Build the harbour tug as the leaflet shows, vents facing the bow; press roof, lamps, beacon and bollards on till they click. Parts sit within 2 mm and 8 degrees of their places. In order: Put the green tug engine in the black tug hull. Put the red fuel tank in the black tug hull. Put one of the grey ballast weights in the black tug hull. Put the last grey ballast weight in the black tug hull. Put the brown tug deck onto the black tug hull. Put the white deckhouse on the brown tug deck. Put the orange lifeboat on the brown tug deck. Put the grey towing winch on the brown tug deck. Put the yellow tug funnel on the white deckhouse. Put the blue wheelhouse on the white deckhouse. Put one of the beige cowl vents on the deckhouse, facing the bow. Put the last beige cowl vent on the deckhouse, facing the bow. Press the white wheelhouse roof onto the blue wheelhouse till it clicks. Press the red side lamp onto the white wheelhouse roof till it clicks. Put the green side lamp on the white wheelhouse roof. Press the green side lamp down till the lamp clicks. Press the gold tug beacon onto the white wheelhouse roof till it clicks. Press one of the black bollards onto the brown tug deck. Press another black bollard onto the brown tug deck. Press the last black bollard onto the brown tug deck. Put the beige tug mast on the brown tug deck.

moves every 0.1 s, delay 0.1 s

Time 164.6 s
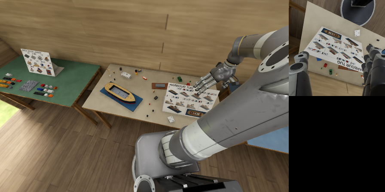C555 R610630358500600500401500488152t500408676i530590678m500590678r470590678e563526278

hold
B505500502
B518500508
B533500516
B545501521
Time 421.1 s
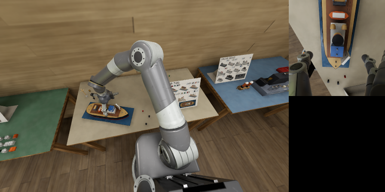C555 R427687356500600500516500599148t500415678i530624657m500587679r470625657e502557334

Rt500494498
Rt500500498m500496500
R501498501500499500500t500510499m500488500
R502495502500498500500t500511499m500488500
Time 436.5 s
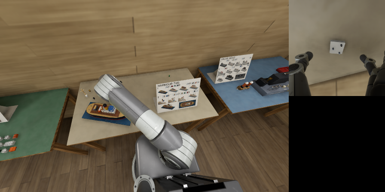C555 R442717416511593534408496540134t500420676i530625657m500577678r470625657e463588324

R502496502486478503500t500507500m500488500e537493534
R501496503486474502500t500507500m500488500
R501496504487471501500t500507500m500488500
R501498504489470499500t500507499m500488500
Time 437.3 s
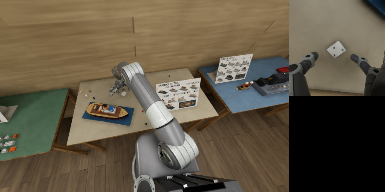C555 R443715418497600503408499462088t500436676i530625657m500548677r470625657e486590345

R500504501498470499500t500510500m500495492
R500504500499473499500t500510500m500497494
R500503500500477499500t500512493
R500504500500483500500t500512488
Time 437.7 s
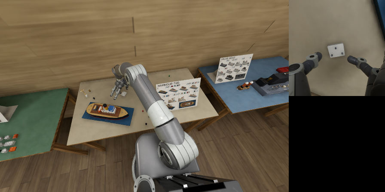C555 R442717418499600499434498425067t500447676i530625657m500538666r470625657e489595349

R500504500500488500500t500510492m500498499
R500502500500494500500t500506502i500496504m500490497r500496504
R500500500t500499500i500500501m500500501r500500501
Rt500502496m500500501
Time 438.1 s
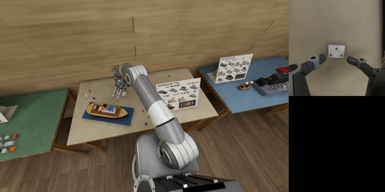C555 R442718418499600498450498413051t500460667i530624657m500535663r470624657e490597350

Rt500505497i500498501m500495499r500498501
R500501500t500499497i500501499m500503500r500501499
R500507500t500498497i500503497r500503497
R500513500t500498497i500503497r500505496
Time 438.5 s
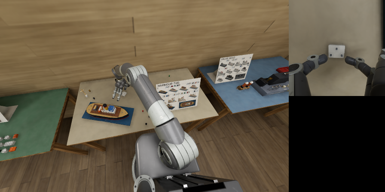C555 R443718418499600498450498413045t500463665i530620661m500531663r470620661e490597350

R500516500t500499498i500505496r500504496
R499516499
R500515499r500501499
R500513500
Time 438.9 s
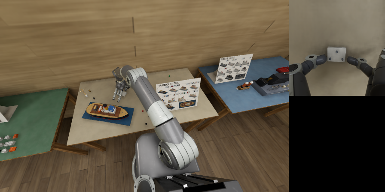C555 R442725418499600498450498414052t500461662i530622659m500537664r470624657e489602350

R500510500i500502498
R500505500
R500502500
hold
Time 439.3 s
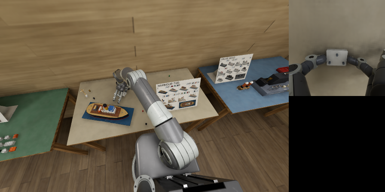C555 R442729418499600498450498414052t500461662i530623658m500537664r470625657e489605351

hold
Ri500502498m500499500
R500501500t500503499i500501499m500495499r500498502
Rt500506498i500497502m500491497r500493506
Rt500508498i500493505m500489497
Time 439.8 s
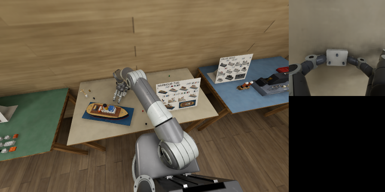C555 R442729418499600498450498414052t500461662i530622659m500537664r470624657e489606351

Rt500507498i500492507r500492506
Rt500505498i500494504m500492498r500492506
Rt500502499i500499500m500496499r500492506
Ri500501499r500493505
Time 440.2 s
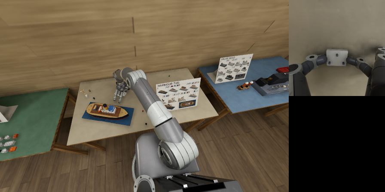C555 R442729418499600498450498414048t500463661i530611668m500535663r470615665e489606351

Ri500499501r500497502
hold
R501500500i500499500m500496499
R501499500i500502498
R500497500
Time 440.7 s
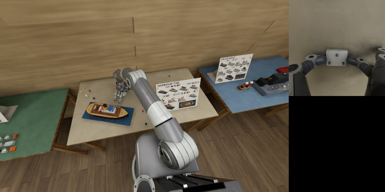C555 R442729418499600498450498414050t500462661i530610669m500535663r470610668e489606351

R500494500t500504498i500499500m500496498
R500490500i500498501
R500487500
R500485500t500503499i500499501m500496498r500499500
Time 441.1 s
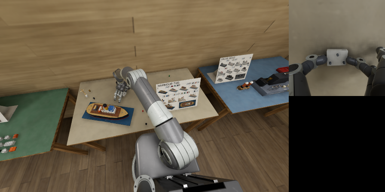C555 R442727418499600498450498414047t500463660i530610668m500534662r470610668e489603351

R500485500i500497502m500494498r500498501
R500486500t500504499i500495503m500493498r500496502
R500488500i500493504m500492497r500494503
Rt500505499i500493504r500493504
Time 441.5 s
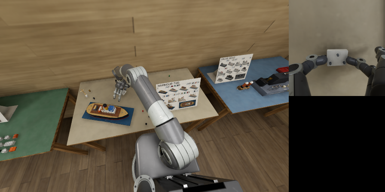C555 R442721418499600499450498414047t500464660i530608669m500534662r470608669e490599350

R500498500t500505498i500493504m500491496r500493504
Ri500494503r500493504
Ri500494503r500494503
Rm500490496
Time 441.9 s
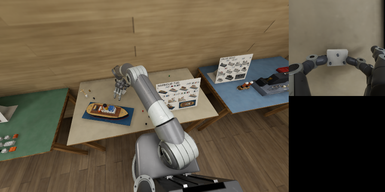C555 R442719418499600498450498414046t500464659i530600674m500534662r470600674e490597350

R500503500
R500507500
R500511500
R500513500i500499501r500498501
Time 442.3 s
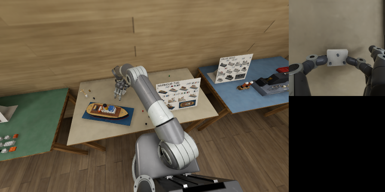C555 R442721418499600498450498414046t500464659i530596676m500534662r470596676e490599350

R501513500
R500512500
R500510500
R500507499
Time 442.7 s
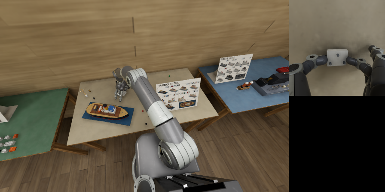C555 R442726418499600498450498414046t500464659i530595676m500534662r470595676e490603351

R500503500
hold
hold
Rt500503499m500492497
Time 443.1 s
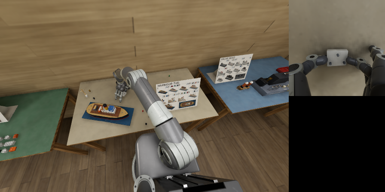C555 R442728418499600498450498414046t500464659i530596676m500534662r470595676e490605351

R500501500501501500500t500501500m500497499
Rt500499501m500501501
hold
hold
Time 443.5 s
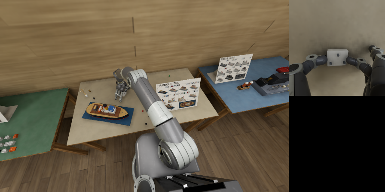C555 R442728418498600498449497414048t500463660i530596676m500535663r470595676e490605351

hold
R500502500502500499500
R500503500
R500504500
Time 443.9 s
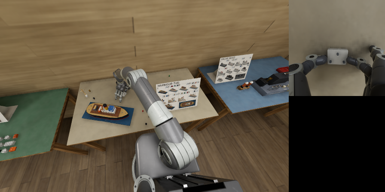C555 R442728418499600499450498414048t500463660i530596676m500535663r470595676e490604351

hold
R500504499
R500504499502500498500
hold
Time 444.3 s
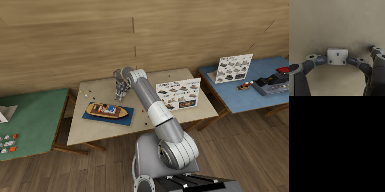C555 R442728418499600498450498414048t500463660i530596676m500535663r470596676e490605351

hold
R500502499t500498503m500502503e494497496
R500499499i500498501e494495496
R500497500t500499503m500501503r500498501e496494496
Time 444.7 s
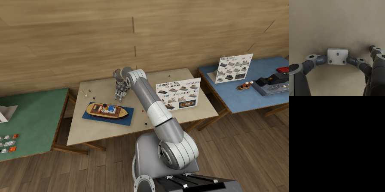C555 R442728418499600498450498414051t500462661i530596676m500536665r470596676e489604351

R500496500
R500497500
Rt500499501i500510495m500501500r500510495
Rt500498501i500517491r500519490
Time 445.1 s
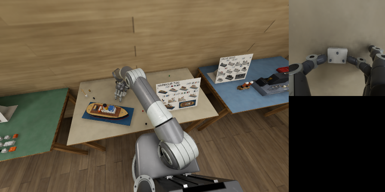C555 R442726418500600500450500414052t500461664i530595677m500537667r470594677e488602350

Ri500517490m500502500r500520489
Ri500513491r500516489
Rr500510492
Rt500501497i500514489m500498497r500509492
R500501499t500502498i500513489m500497500
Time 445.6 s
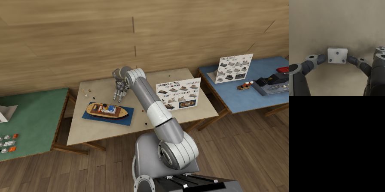C555 R442726418500600500450500414055t500459665i530611668m500538667r470615665e488602350

R499503499t500505497i500509493m500493498r500506495
R499505499t500501500i500506494m500499500r500506495
R500505499t500503500i500503497m500495498r500503498
R500504499t500504499i500498501m500493497r500498502
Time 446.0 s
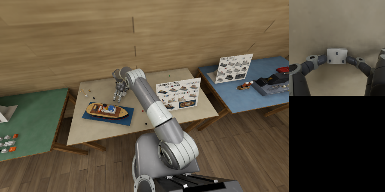C555 R442728418500600500450500414047t500463662i530620661m500534665r470620661e488603350

R500503500t500501500i500496503m500498499r500494505
R501503500t500501499m500498499r500493506
Ri500500499r500494504
Rt500501500i500501499m500499500r500496503
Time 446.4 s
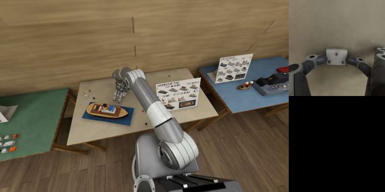C555 R442728418500600500450500414047t500462662i530612667m500533663r470617663e488604350

Ri500503498m500501500r500499501
Rt500500501
R500501500t500501500i500502498m500500501r500503498
R500499500t500499501i500499501r500501499
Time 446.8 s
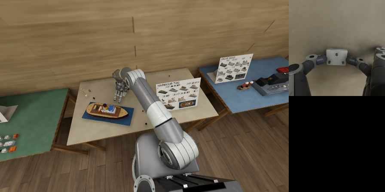C555 R442728418500600500450500414048t500462662i530612668m500534663r470612667e488604350

R500497500t500498503m500501504
R500495500t500497504m500503506
R500494500t500496506i500498501m500504507r500499501
R501494500t500497504i500505496m500504504r500505496
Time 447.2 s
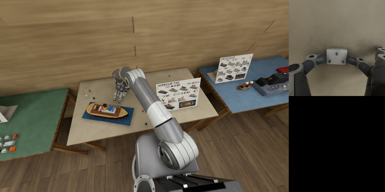C555 R442727417500600500450500414052t500460665i530611668m500535666r470613667e488603350

R501495500i500510492m500503502r500508494
R500496500t500499500i500512491m500503500
Rt500500499i500509493r500505496
Ri500506495r500505496
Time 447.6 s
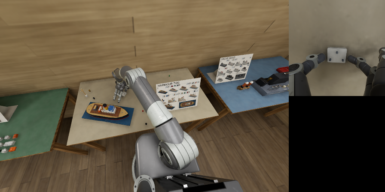C555 R442725418500600500450500414059t500457670i530618662m500540671r470617663e488601350

Rt500500499m500501500r500505496
Rr500505495
Ri500501499
hold
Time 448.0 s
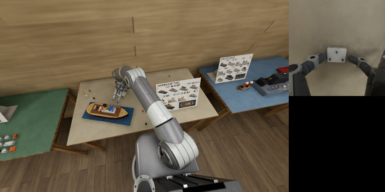C555 R442725417500600500450500414061t500457668i530624658m500541670r470622659e488601350

Rt500502498m500496494
Rt500505493m500496495
R500502500501501501500t500505498i500500499m500493499r500498502
R500504500t500500499i500502498m500499497r500501500
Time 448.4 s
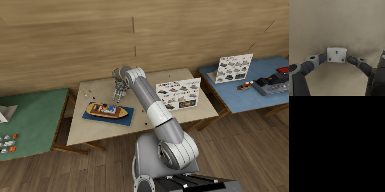C555 R442725418500600500450500414054t500460665i530623659m500537666r470624657e488601350

R501505500500500500500t500501498i500502498m500500499
R500506500t500504501i500501499m500491496r500497503
R500506500t500498500i500503497m500501498r500499500
R500505500t500500499m500500499
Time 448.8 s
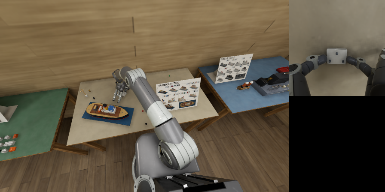C555 R442728417500600500449500414046t500463664i530620661m500532664r470624658e488602350

R500504500t500501499i500502498m500499500r500498502
Rt500499498i500505496m500503500r500502498
Rt500499498
Rr500501499
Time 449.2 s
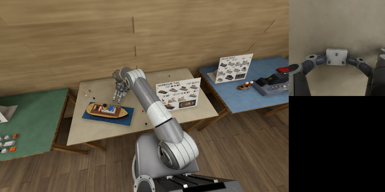C555 R442729418500600500449500414050t500461662i530620661m500535663r470623658e488603350

Rt500500498i500504496m500502500r500505496
Ri500502498m500496497r500504496
R500500500m500495497
hold
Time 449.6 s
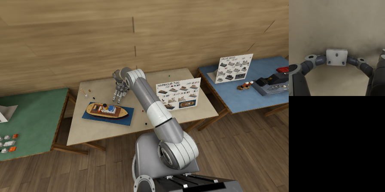C555 R442729417500600500449500414050t500461660i530622660m500535662r470624657e488604350

Rt500501500m500501500
R501500500t500504500i500502498m500498500r500499502
Ri500499501m500496499r500495504
Rt500504499i500498502m500495498r500494505
R500500500i500497502r500493506
R500499500t500504497m500495498r500494505
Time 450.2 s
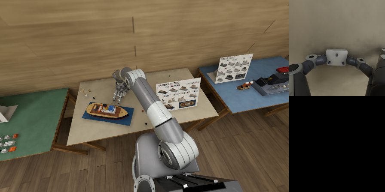C555 R442729418500600500449500414048t500462660i530620661m500534661r470621660e488604350

R500497500i500498501r500494505
R500494500i500495504r500494504
R500491500i500493505m500495498r500495503
R500489499t500504498i500493505m500494498r500495503
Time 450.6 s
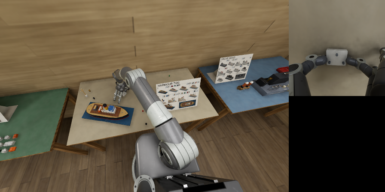C555 R442727418500600500449500414046t500463659i530617664m500533660r470614666e488602350

R500488500m500493498r500494504
R500487500t500505498i500494503m500492497r500493504
R501489500i500494504m500491497r500493504
R500491500t500506498i500493504m500490497r500493504
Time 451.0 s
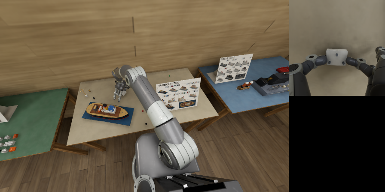C555 R442722417500600501449500414046t500463658i530609669m500533660r470607670e489598349

R500495500i500492504r500493504
hold
Ri500494503r500495502
Ri500495502m500490496
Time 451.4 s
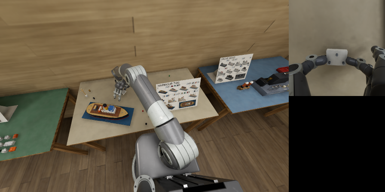C555 R442720417500600501449500414046t500463658i530600674m500533660r470599674e489597349

R500499500
R500492499
R500483498
R499473494500499500500
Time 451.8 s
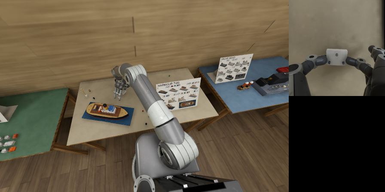C555 R442718417500600500449500414046t500463659i530595676m500533660r470595676e489596349

R497465489500497500500r500499501
R495460481500496500500
R494458474499495500500
R492459468499494499500
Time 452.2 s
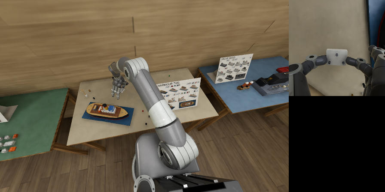C555 R441702411499600501453500412046t500463659i530595676m500533660r470595676e490582344

R491462464499493499500
R490465461499492500500e500463474
R491467460499492500500e501465473
R490470458499492499500e502469474
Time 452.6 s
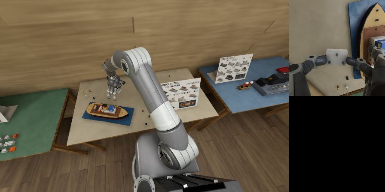C555 R437686395499600501463500407046t500463659i530595676m500533660r470595677e492564334

R489473457499492499500
R488476454499493499500
R489481453499493499500
R488493452499493499500
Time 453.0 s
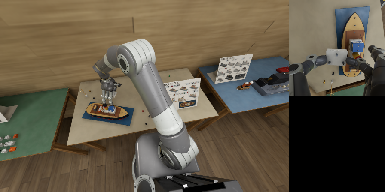C555 R432675376500600501474500403046t500463659i530595676m500533660r470595677e493551322

R489507454499494499500
R491524464499495500500
R494536477499496500500
R498536490
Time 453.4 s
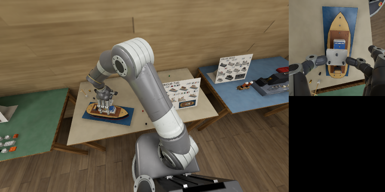C555 R428681358500600500483500401046t500463659i530595676m500533660r470595677e491547316

R500528497
R501514499
R501504499
hold
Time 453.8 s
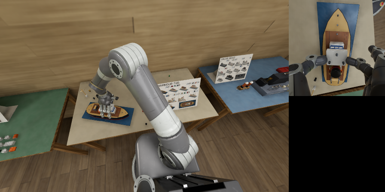C555 R427691356500600499484499401046t500463659i530595676m500533660r470595677e487552319

hold
R499502501
R499504501
R499505500
R499504500
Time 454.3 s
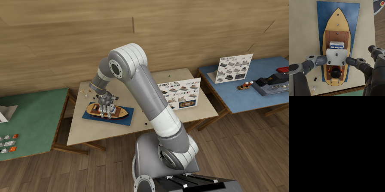C555 R427692356500600499484499401046t500463659i530595676m500533660r470595677e487553319

R500504500
R501504500
R501504500
R500503500
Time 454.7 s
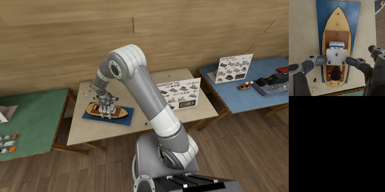C555 R427694356500600499484499401046t500463659i530595676m500533660r470595677e486554320

hold
R500500500
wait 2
R501502500t500509497m500486494
R501504500m500485494
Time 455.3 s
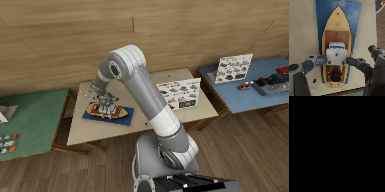C555 R427694356500600499484499401046t500463659i530595676m500533660r470595677e486555320

R501505499
R501505499500501500500m500484494
R501506500
hold
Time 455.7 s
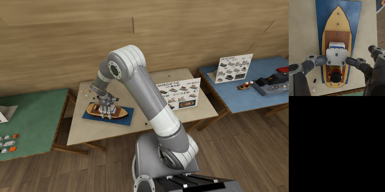C555 R427695356500600500483500401046t500463658i530595676m500533660r470595677e485555321

R501504500
R501502500
R501500500
R501498500500500500500
